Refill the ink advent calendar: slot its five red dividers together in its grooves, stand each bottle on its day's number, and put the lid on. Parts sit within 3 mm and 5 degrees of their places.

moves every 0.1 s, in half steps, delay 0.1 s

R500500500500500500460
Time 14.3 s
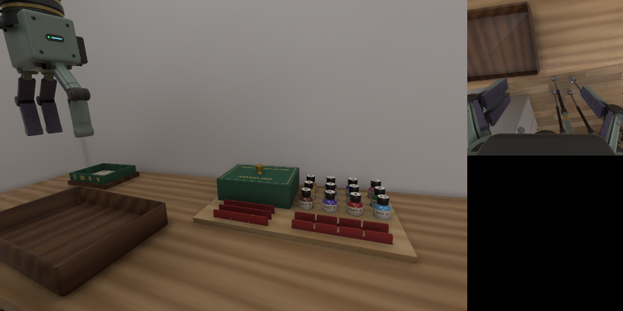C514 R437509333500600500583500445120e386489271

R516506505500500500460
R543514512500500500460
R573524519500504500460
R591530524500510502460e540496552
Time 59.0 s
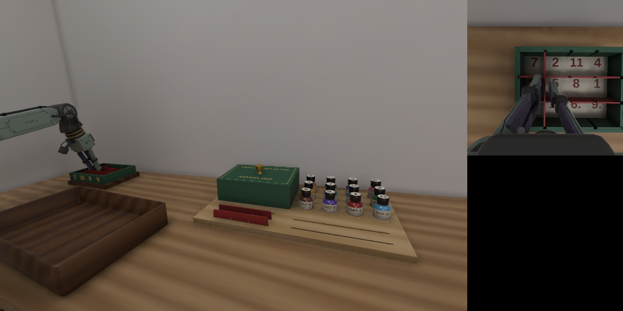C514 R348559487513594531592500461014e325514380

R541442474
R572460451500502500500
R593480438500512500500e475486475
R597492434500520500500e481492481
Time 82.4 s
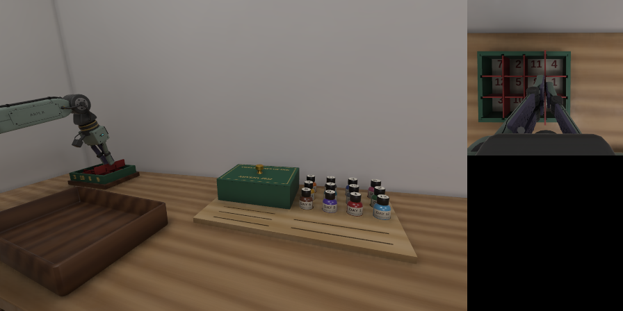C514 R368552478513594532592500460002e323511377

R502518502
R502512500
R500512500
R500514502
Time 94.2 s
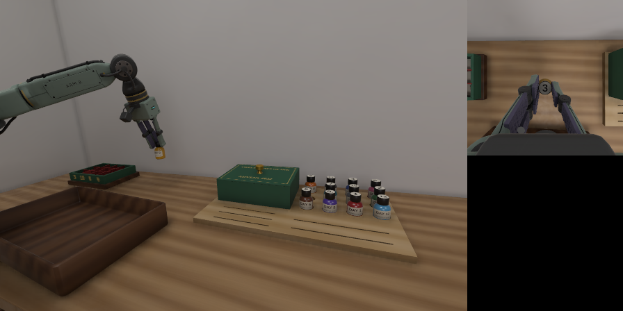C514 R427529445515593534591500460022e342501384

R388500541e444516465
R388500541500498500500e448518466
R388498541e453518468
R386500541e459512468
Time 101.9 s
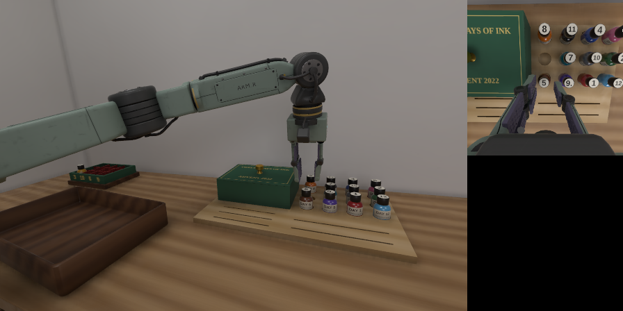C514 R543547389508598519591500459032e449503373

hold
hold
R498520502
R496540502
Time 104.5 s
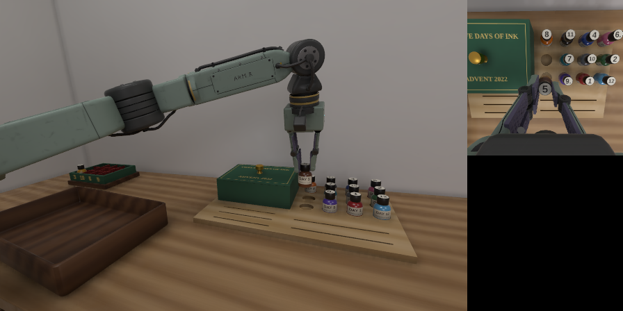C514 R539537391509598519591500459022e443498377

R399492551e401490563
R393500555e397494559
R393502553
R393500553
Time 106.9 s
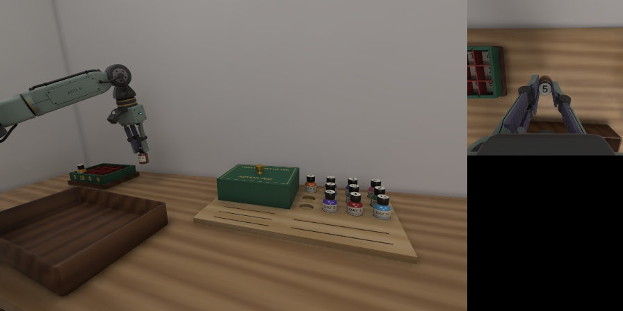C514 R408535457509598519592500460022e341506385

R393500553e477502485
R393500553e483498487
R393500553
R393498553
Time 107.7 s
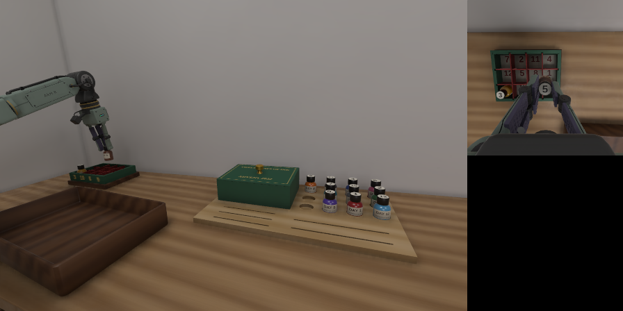C514 R364535479509598518592499460022e341504385

R438506531e525494515
R465508520e518498511
R487508511e508500504
R498506504
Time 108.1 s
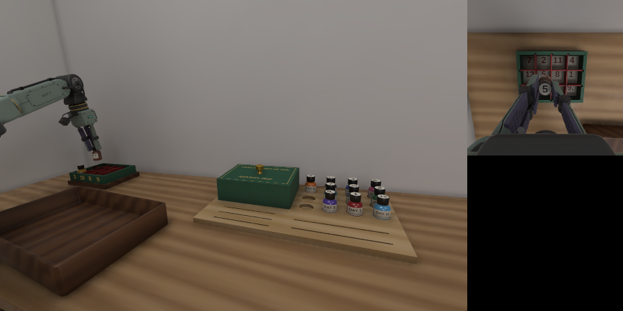C514 R353536484508598519592500460022e345504387

hold
hold
hold
R502522500
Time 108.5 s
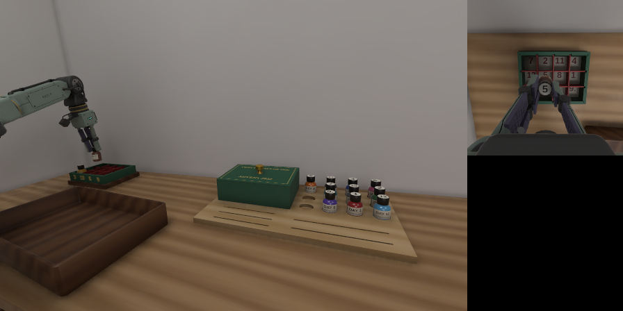C514 R353537485508598519592500460022e344504387

R502548500
R500568500
R500568500
R500552500
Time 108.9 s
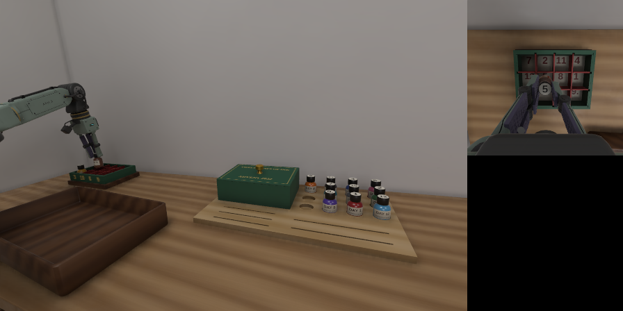C514 R353547485508598519592500461022e340511386

R500534500
R500518500
R500510500500500500510
hold
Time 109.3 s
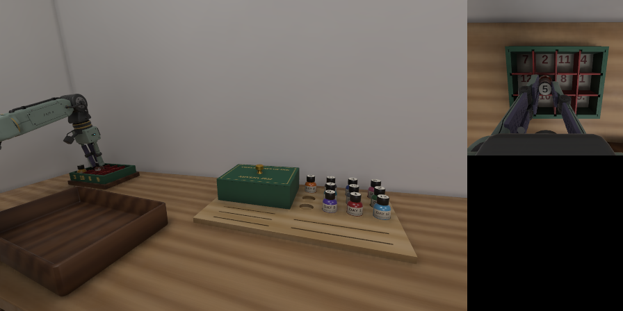C514 R353554485508598519592500460022e339514385

hold
hold
hold
hold
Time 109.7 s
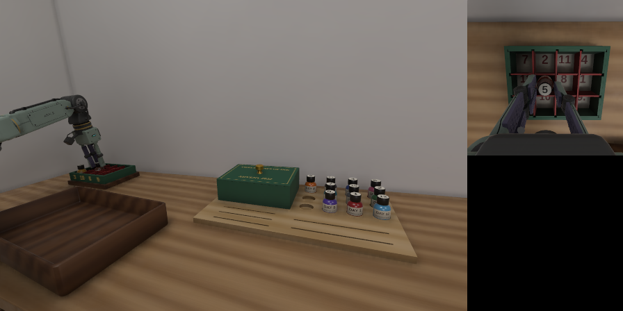C514 R353554485508598519592500460032e339514385

R500472500
R504444498e512464505
R527424487e508456500
R553424476e502462496
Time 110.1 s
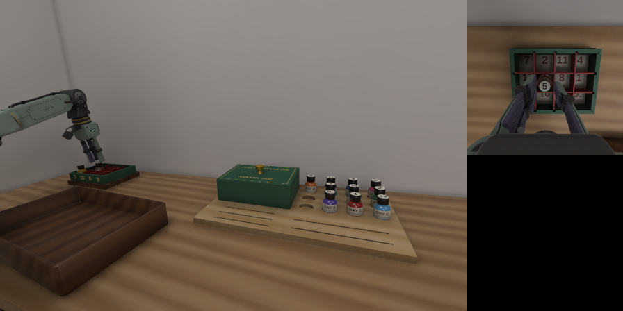C514 R355545484508598519592500461032e341509385

R580448466e490480490
R596478460500500498500e486498491
R606498457502500498500e484506491
R608500455502500498500
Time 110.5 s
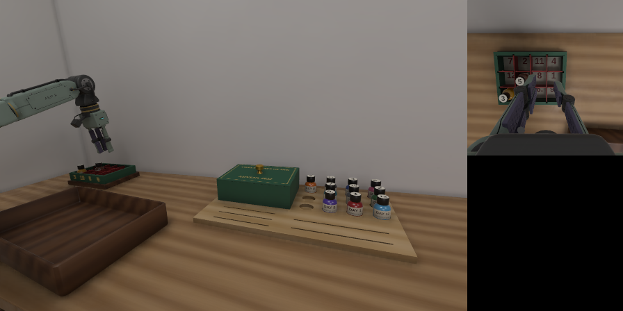C514 R373537476508598521592501461032e338507383

R608502453502500498500
R606500455502500496500e504508504
R610502453502500496500e510500506
R610500453502502496500
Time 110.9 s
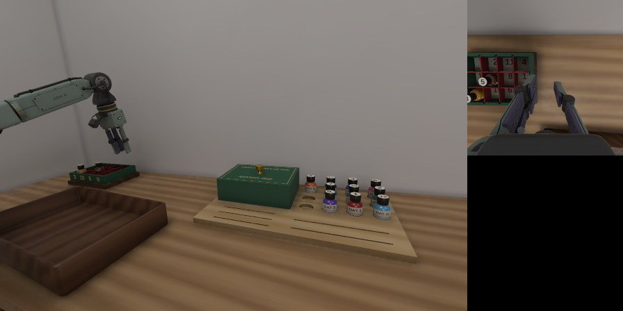C514 R395537466509597523592501461032e339508384

R608500455502502498500
R608500455502500498500e529500517
R608500455504500498500e535494520
R608500455504500496500e541494522
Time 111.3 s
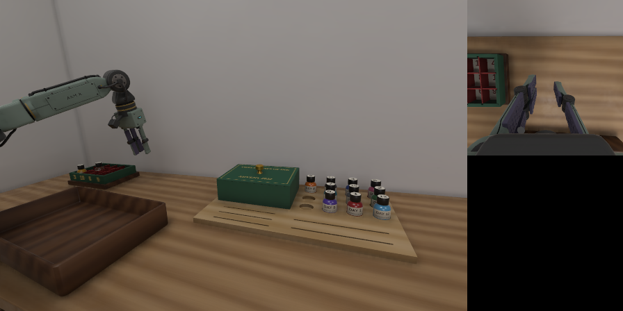C514 R418537457510596526592501461032e345507387

R606502455e545494522
R604502455502502498500e551490522
R606500455504502498500e557490523
R608498455e559492521
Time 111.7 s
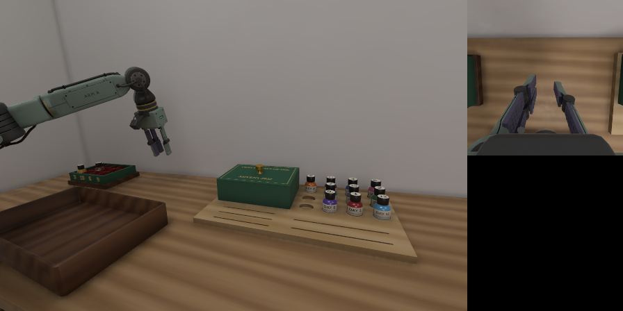C514 R439538448511595528592501460032e355505392

R610498455502500496500e567490521
R608500455504500496500e569490519
R604500455e575492518
R606500455504502498500e579490514
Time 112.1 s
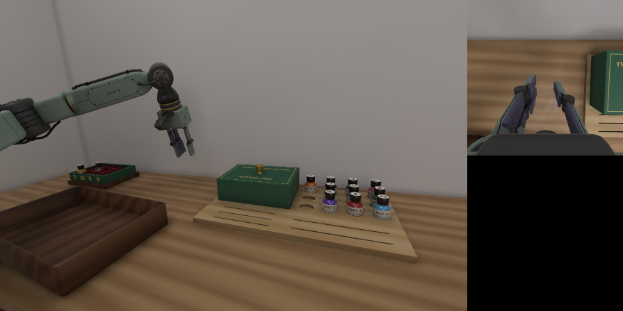C514 R462537438513594530592500460032e370503396

R606500455504500498500e584490510
R608500453504500498500e588490506
R606500455504500498500e588490502
R606500455504502496500e588494498
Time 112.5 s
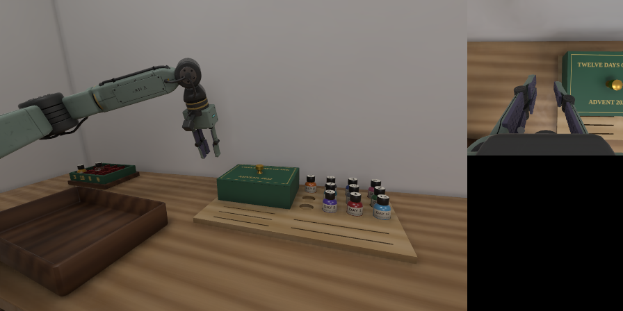C514 R484538429513594533592501460032e388501397

R606498455e590492492
R604500457504500498500e593492486
R608500455504500498500e597496481
R604500455504500498500e595498474
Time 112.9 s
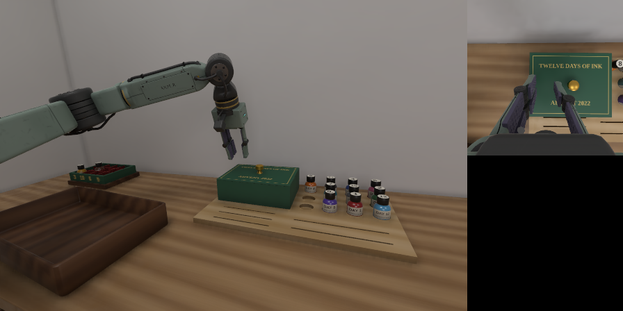C514 R506538419515593535592500460032e408500395

R606500455504500496500e598496469
R608498453504500496500e598496461
R608500453504502496500e598500455
R608500455506502498500e601504445
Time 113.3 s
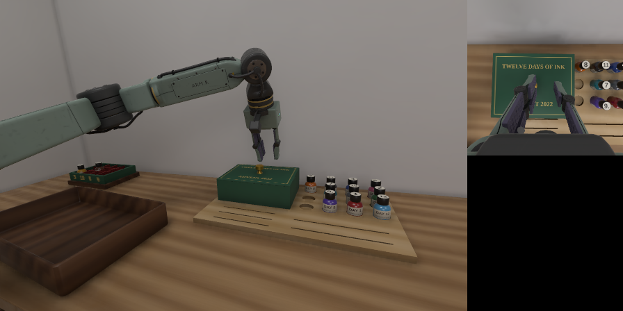C514 R528538409516592537592500460032e430499386

R604500457506500498500e597504436
R606500455504500496500e598504426
R606508455504500496500e598510414
R598516459e595516404
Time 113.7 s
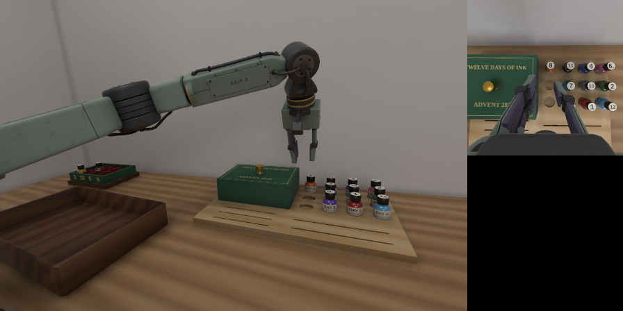C514 R550538400517591539592500460032e451500371

R576530469e572520419
R547538482502502498500
R520534495
R508522500
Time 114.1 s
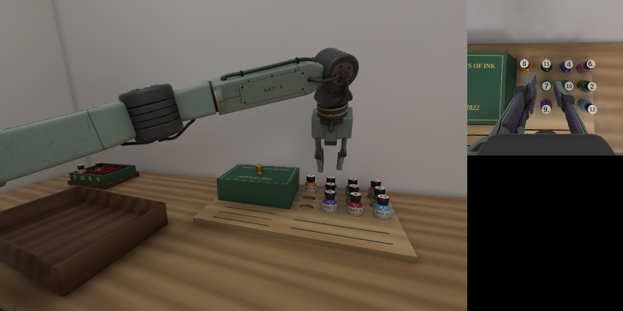C514 R561545395517590540591500459032e462504359

hold
hold
hold
R500524500
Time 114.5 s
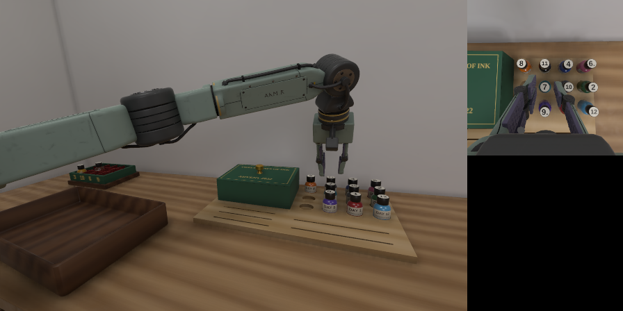C514 R561546396518590540591500459032e461505359

R500546500
R500556500
R500544500
R500528500
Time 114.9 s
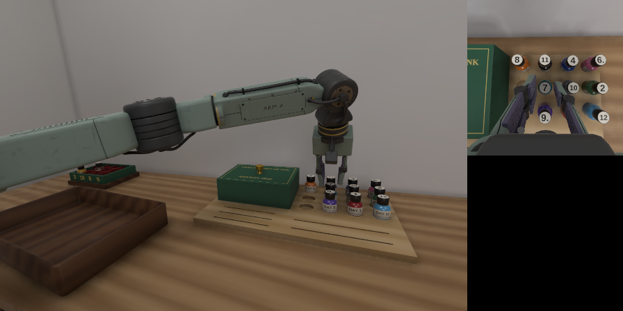C514 R561555396518590540591500459032e461510362

R498516500
R498508500
hold
hold
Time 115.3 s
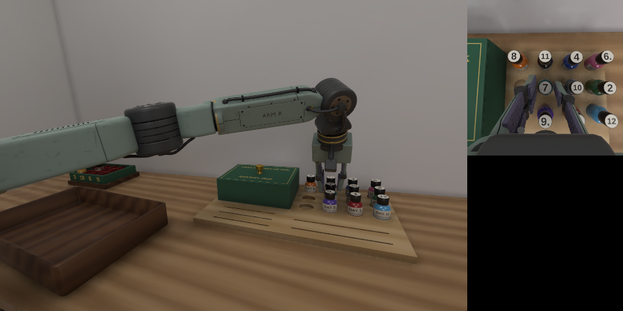C514 R561557396518590540591500459032e460511363

R500500500500500500481
hold
hold
hold
hold
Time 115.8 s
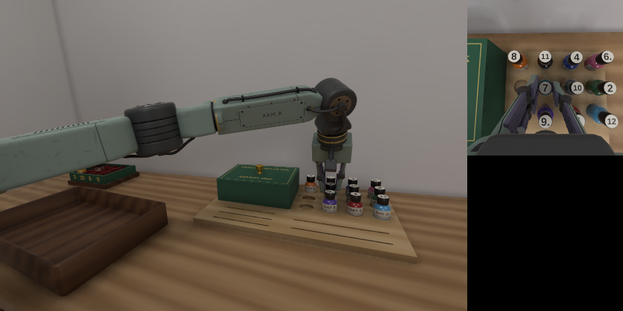C514 R561557396518590540591500459023e460511363

hold
hold
hold
R500478500
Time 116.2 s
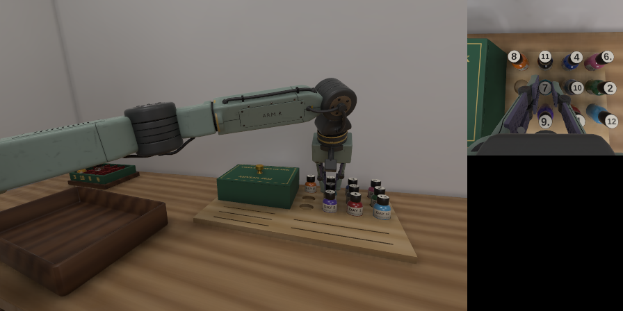C514 R561557396518590540591500459022e460511363

R500454500
R496422500
R490404504
R473396515e482442503
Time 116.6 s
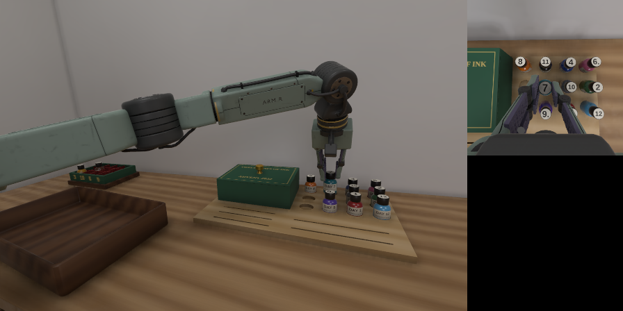C514 R560543396518590540591500459022e460504361

R453406524
R426436537
R408468544
R395490551e400486589
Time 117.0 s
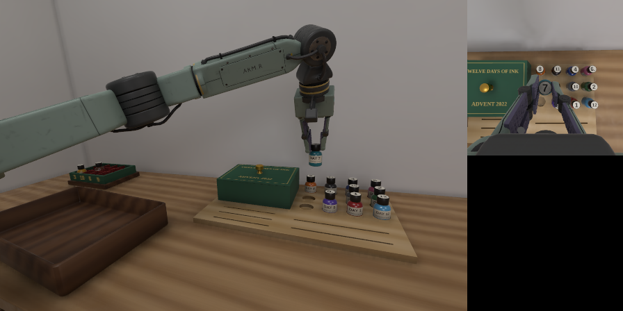C514 R546529402519589541591500459022e447496372

R395498551e396490577
R393500551e397494567
R396502549e399502557
R393504551498498502500e400502547
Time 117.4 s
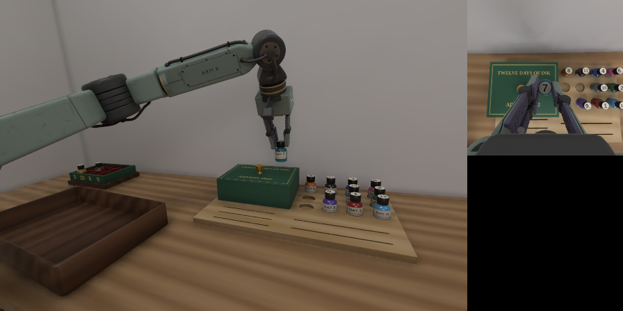C514 R525529413519589541591500459022e426495387

R395502551e400504539
R395502551e400502531
R396502549e401504525
R396502549e401506519
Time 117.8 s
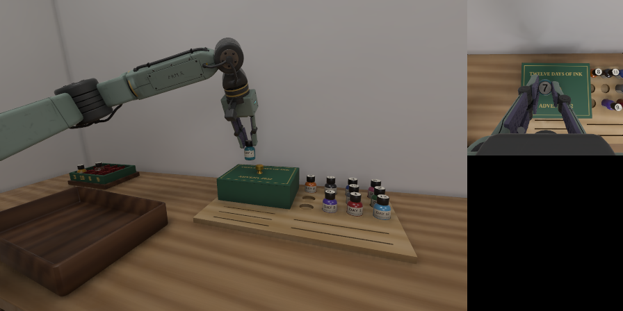C514 R504529423518590540591500460022e405495394

R393500551e401508515
R397500551e407512510
R395500551e406512504
R396502549e408510498
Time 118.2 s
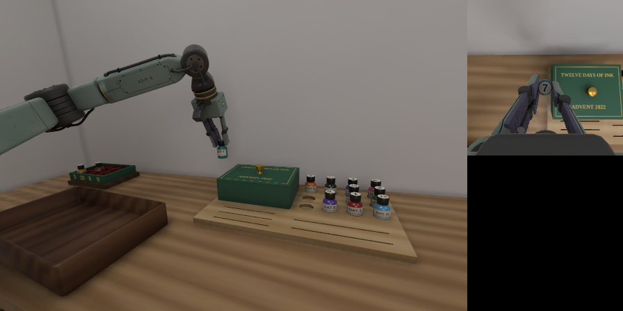C514 R482529434518590540591500460022e384498396

R396500549e414512494
R395500551e416514490
R398500549e421512486
R398500549e423512482
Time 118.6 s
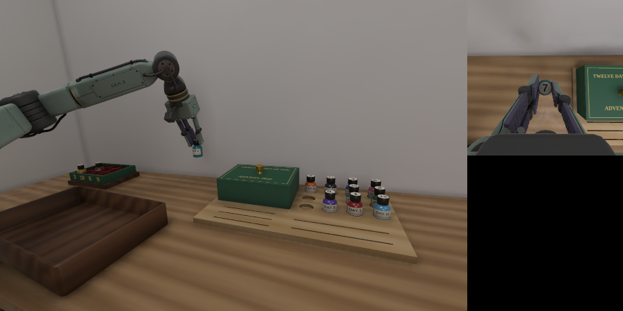C514 R461529444518590540591500460022e367500395

R393500551e427514481
R398500549e433514479
R398500549e439514479
R398500549e443514477
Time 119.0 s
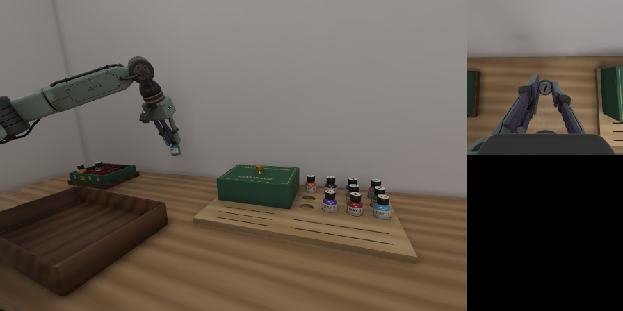C514 R439529455518590540592500460022e352503390

R398500549e449512478
R398500549e451512476
R398498549e457514478
R394500549e463512480
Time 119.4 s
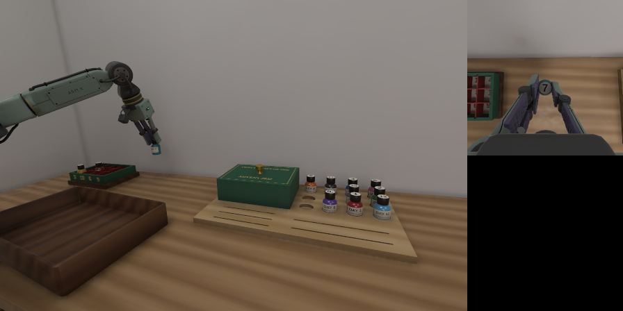C514 R417529465518590540591500460022e342506386

R398500549e469506481
R395500551
R398498549502498502500
R396500549
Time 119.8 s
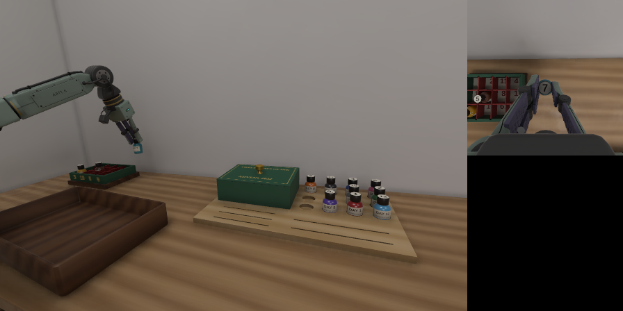C514 R396529475518590540592500460022e337508383

R396500549e488500491
R396500549e496496498
R396500549e500494498
R396504549e508494504
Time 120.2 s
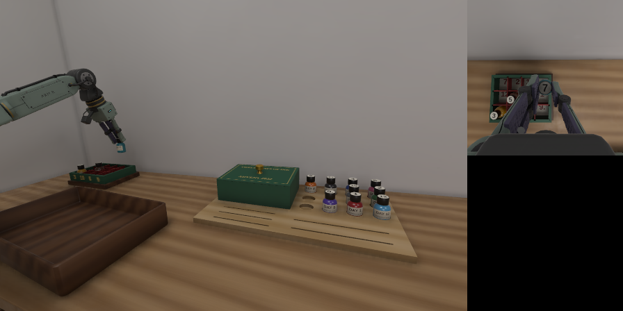C514 R374529486517590540592500460022e336508382

R400506549
R402510549
R404516548
R424524536
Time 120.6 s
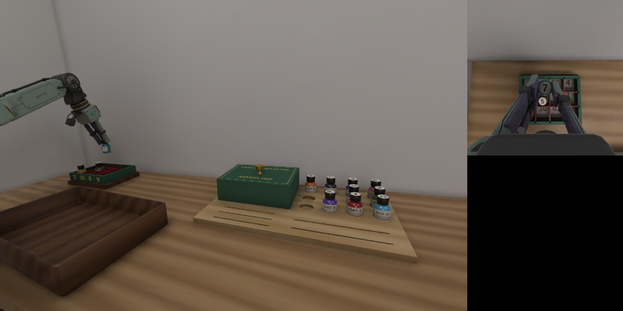C514 R354531495518590540592500460022e342506386

R447528528
R475524515
R492516508500498500500
R498508502
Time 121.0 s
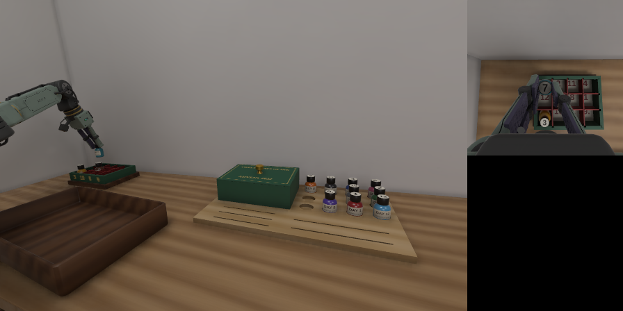C514 R346536499517590540592500461022e347507388

R500502500500500500500
hold
hold
R500522500
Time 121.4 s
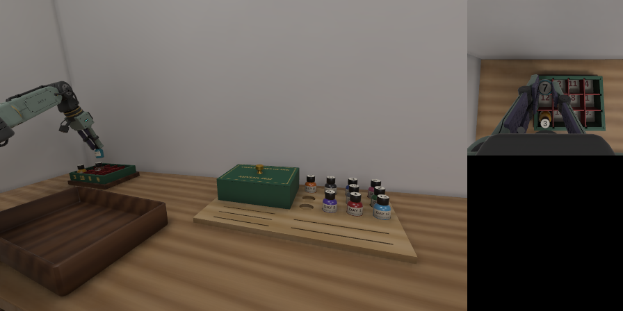C514 R346537499517590540592500461022e346507388

R500548500
R500570500e471540489
R502570500
R500554498
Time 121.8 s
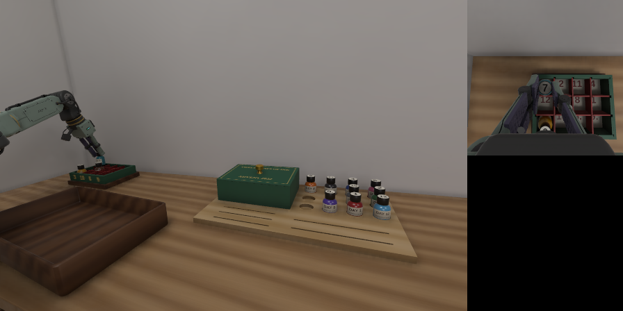C514 R346549499517590540592500461022e342514387

R500532500
R500516500
R500508500500500500510
hold
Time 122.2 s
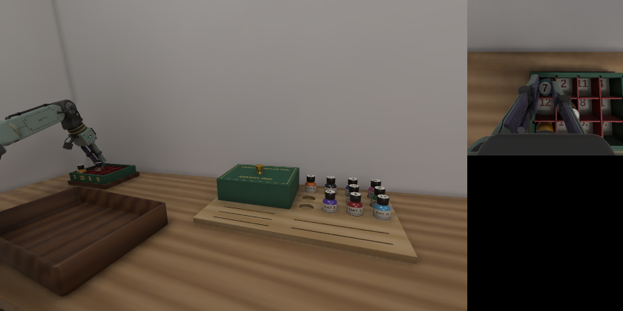C514 R346553499517590540592500461024e340517386

hold
hold
hold
hold
R500474500
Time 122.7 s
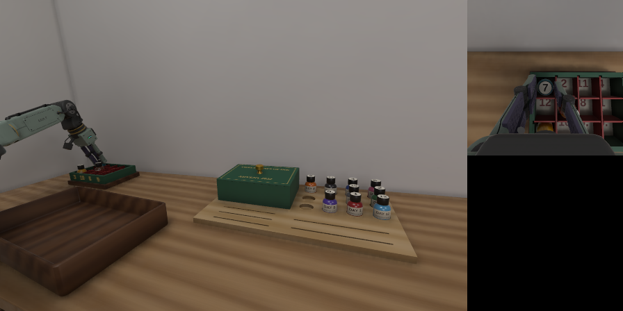C514 R346554499517590540592500461032e340517386

R506448498
R539440486
R574456469e471488481
R596478460
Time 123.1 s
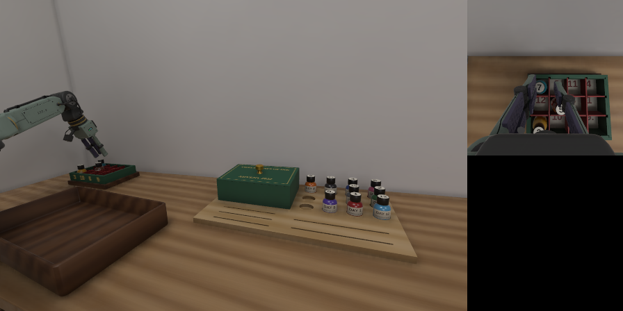C514 R354544496517590541592500461032e339514385

R602492457
R608502455500500498500
R610502455e488508491
R608502455500502498500e498502500
